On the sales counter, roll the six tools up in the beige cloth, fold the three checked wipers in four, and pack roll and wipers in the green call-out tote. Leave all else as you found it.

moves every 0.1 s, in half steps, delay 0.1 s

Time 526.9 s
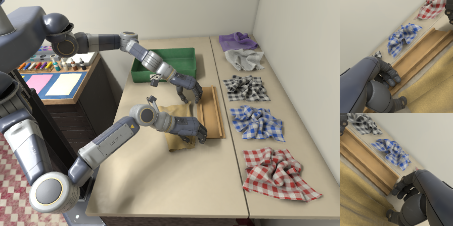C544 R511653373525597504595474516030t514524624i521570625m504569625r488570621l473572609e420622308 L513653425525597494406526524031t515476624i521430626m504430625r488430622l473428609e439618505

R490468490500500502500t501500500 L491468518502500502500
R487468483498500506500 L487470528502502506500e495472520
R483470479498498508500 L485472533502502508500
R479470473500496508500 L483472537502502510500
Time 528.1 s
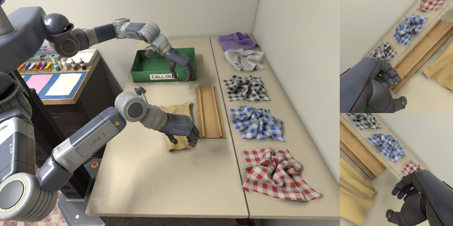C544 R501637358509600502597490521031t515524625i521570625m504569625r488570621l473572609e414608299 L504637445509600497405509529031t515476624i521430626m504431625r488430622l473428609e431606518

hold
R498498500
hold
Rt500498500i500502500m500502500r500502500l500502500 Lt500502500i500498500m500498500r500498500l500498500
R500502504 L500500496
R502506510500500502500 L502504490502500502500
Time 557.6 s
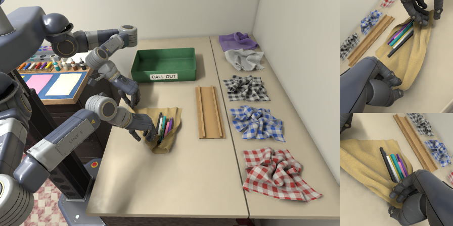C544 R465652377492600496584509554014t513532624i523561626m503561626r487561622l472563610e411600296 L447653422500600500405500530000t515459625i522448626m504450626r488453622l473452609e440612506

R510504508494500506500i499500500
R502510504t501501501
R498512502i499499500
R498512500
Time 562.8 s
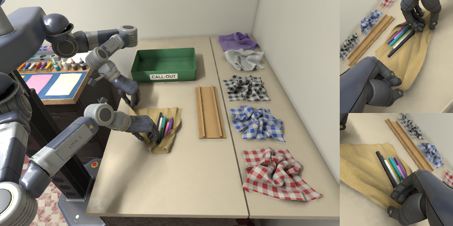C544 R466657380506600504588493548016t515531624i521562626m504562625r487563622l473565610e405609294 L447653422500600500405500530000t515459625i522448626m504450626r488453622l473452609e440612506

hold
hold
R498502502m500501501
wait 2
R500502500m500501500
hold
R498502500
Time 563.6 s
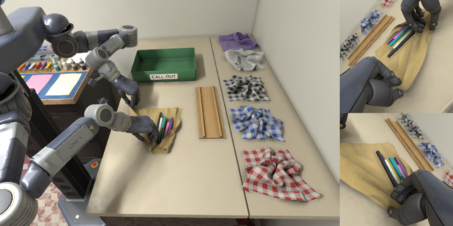C544 R466657380506600504588493548016t515531624i521562626m504562625r487563622l473565610e405610294 L447653422500600500405500530000t515459625i522448626m504450626r488453622l473452609e440612506

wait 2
Rt500505500i500494500m500496501r500495500l500494500
Rm500496500
Ri500494500m500495500r500494500
R498504502t500505500i500494500m500495500r500494500l500494500
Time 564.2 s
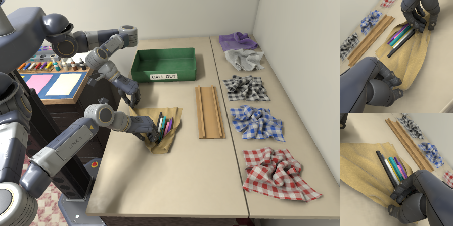C544 R466657380506600504588493548008t515535625i521557626m504559625r487559622l473560610e405610294 L447653422500600500405500530000t515459625i522448626m504450626r488453622l473452609e440612506

Rt499505500i500494500m500495500r500494500l500494500
Ri500493499m500495500r500494500l500494500
Rt500506499i500492498m500495500r500494500l500494499
R498502500t500508499m500495500r500494500l500495500
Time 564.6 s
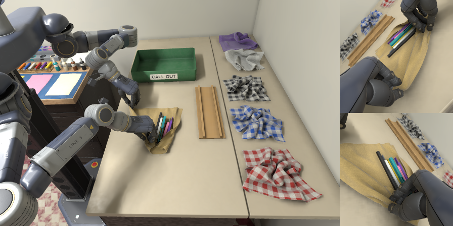C544 R466657380506600504588493548001t515537625i521552626m504554625r487552622l473553610e405610294 L447653422500600500405500530000t515459625i522448626m504450626r488453622l473452609e440612506

Rt500505499m500495500
Rt500503499i500497499m500494500l500498500
Rt501509497i499494498m500498499
R496504498t502525491i498487495m501495497
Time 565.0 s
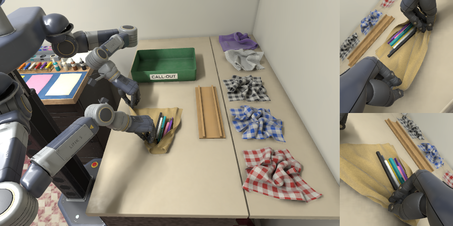C544 R466657380506600504588493548000t515537626i521550626m504550626r487547622l472549609e405610294 L447653422500600500405500530000t515459625i522448626m504450626r488453622l473452609e440612506

Rt504538482i498480491m501492495
Rt506543476i498477488m501490494
R498502500
Rt506542477i498476488
hold
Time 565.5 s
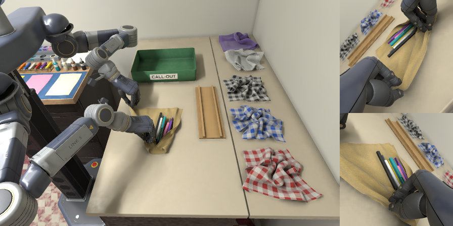C544 R466657380506600504588493548000t515539625i521551626m505549625r487547622l472549609e405610294 L447653422500600500405500530000t515459625i522448626m504450626r488453622l473452609e440612506

R498504500
hold
R498502502
hold
hold
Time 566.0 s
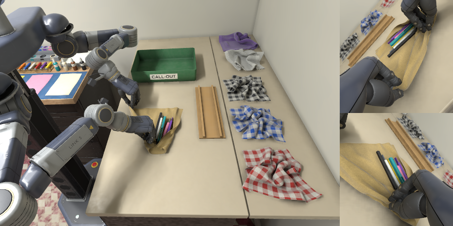C544 R466657380506600504588493548000t515541625i522552626m505549625r487547622l472549609e405610294 L447653422500600500405500530000t515459625i522448626m504450626r488453622l473452609e440612506

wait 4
R498500500
hold
R498496500
R496492500
R496490500
R496488500
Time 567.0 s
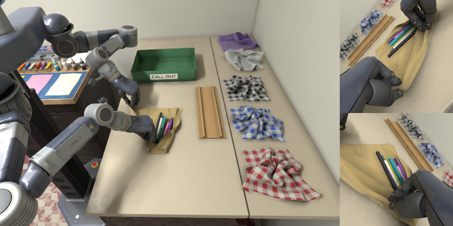C544 R466656380506600504588493548000t515541625i522552626m505549625r487547622l472549609e405609294 L447653422500600500405500530000t515459625i522448626m504450626r488453622l473452609e440612506

R494486498
R492484498
R490484498
R488486498
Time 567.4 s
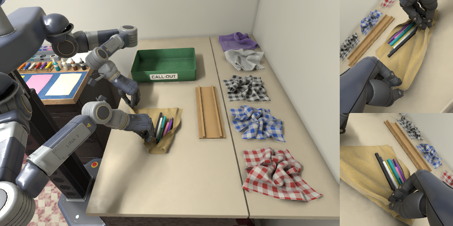C544 R465654379506600504588493547000t515541625i522552626m505549625r487547622l472549609e404608293 L447653422500600500405500530000t515459625i522448626m504450626r488453622l473452609e440612506

R490488496
R492490496
R494492498
R494494500
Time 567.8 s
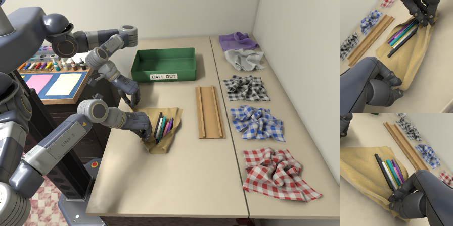C544 R463651378506600504588493547000t515541625i522552626m505549625r487547622l472549609e403606292 L447653422500600500405500530000t515459625i522448626m504450626r488453622l473452609e440612506

hold
hold
hold
R496498500
R494498498500502500500
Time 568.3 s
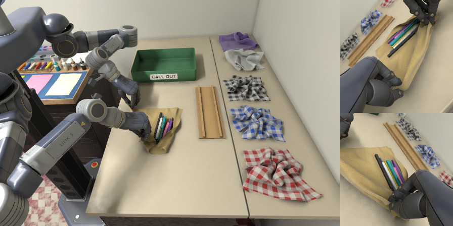C544 R463650378506600504588493548000t515541625i522552626m505549625r487547622l472549609e402606292 L447653422500600500405500530000t515459625i522448626m504450626r488453622l473452609e440612506

R490496496498504500500 L496498500
R486496493498506500500
R482494493500508502500
R480494491500508502500 L498500498
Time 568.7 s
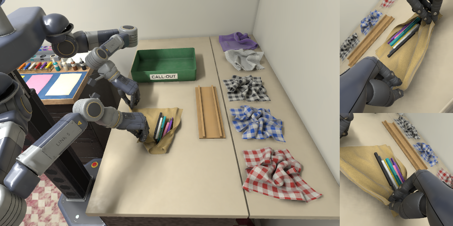C544 R461650376505600503589494544000t515541625i522552626m505549625r487547622l472549609e401606292 L447653422500600500405500530000t515459625i522448626m504450626r488453622l473452609e440612506

R480494491498508502500e492490496
R480494491498508502500e494486498 L498498498
R480494491498508502500 L498498498
R478498493498508502500
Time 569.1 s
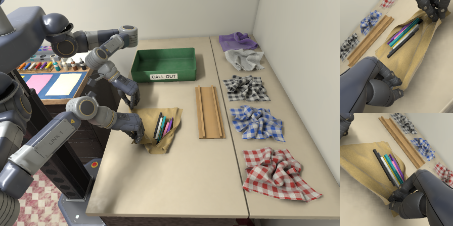C544 R457649374504600502592496539000t515541625i522552626m505549625r487547622l472549609e399604291 L447653421500600500405500530000t515459625i522448626m504450626r488453622l473452609e440612506

R478500495500510502500 L496498498
R478502495500510502500
R478504495498508502500 L498498498
R476504497498508502500
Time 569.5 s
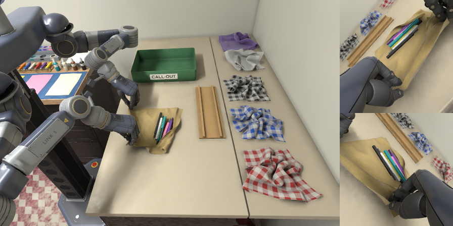C544 R452649373503600501595497532000t515541625i522552626m505549625r487547622l472549609e397604290 L447653420500600500405500530000t515459625i522448626m504450626r488453622l473452609e441612505

R476504497500510502500 L498500500
R478504497500510502500 L496500500
R480504497500508502500
R484504497498506502500 L498498500
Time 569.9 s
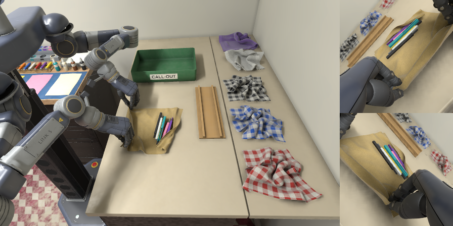C544 R447650372501600500597499525000t515541625i522552626m505549625r487547622l472549609e396605290 L447653420500600500405500530000t515459625i522448626m504450626r488453622l473452609e441612504

R488502500498504502500
R492500502500504500500e504492500
R494500502500502500500e502492498 L498500500
Re502500500
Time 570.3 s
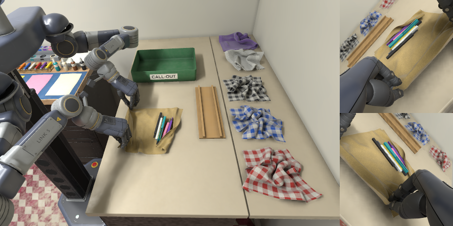C544 R445651371501600500598500522000t515541625i522552626m505549625r487547622l472549609e396604290 L447653420500600500405500530000t515459625i522448626m504450626r488453622l473452609e441612504

R498498500
hold
hold
R496500502
R494500502500498500500
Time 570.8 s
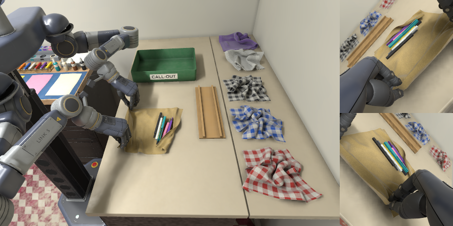C544 R445651371500600500598500522000t515541625i522552626m505549625r487547622l472549609e396604290 L447653420500600500405500530000t515459625i522448626m504450626r488453622l473452609e441612504

R492502502500496500500 L496502500
R488502500500494500500 L496504500
R486504499500492500500 L496504502
R484504501500492500500 L496506502
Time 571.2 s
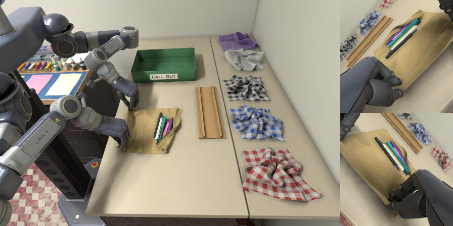C544 R444651371500600500597500525000t515541625i522552626m505549625r487547622l472549609e394604289 L447653420500600500405500530000t515459625i522448626m504450626r488453622l473452609e441612503

R482504501500492500500 L496508500
R482504501500490500500 L496508500
R484504501500490500500 L494506500
R484504499500492500500 L494506500
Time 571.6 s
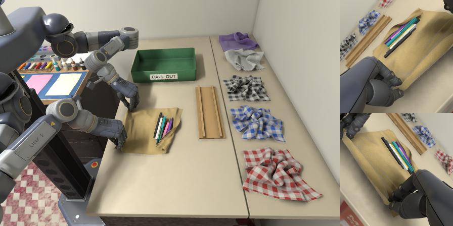C544 R440652371500600500595500532000t515541625i522552626m505549625r487547622l472549609e390605288 L446655420500600500405500530000t515459625i522448626m504450626r488453622l473452609e441613503

R486504499502492500500 L496506502
R488504500500494500500 L496504502
R490502502500496500500
R492502500 L498502502
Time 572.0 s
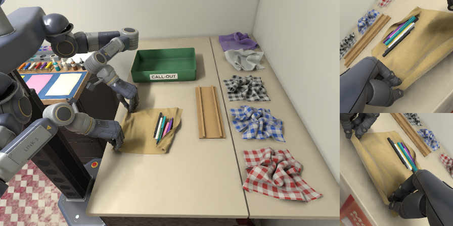C544 R438653371500600500593500537000t515541625i522552626m505549625r487547622l472549609e385606287 L446656419500600500405500530000t515459625i522448626m504450626r488453622l473452609e441614503

R496500500500498500500
hold
hold
hold
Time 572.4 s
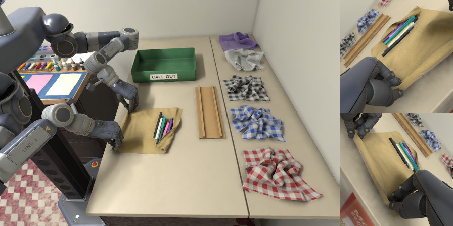C544 R437654371500600500592500538000t515541625i522552626m505549625r487547622l472549609e384606287 L445657419500600500405500530000t515459625i522448626m504450626r488453622l473452609e441614503

Lt505465481i496522489m501510494r500498500l499498500
Lt503482491i498509495m500500497r499492500l499493501
Lt501503499i499492500m500489500r500486500l499487501
Lt500512500i499487500m500488500l500487500
Lt500515501i498487499m500487500r501492499
Li499492499m500493500r500494500l501494499
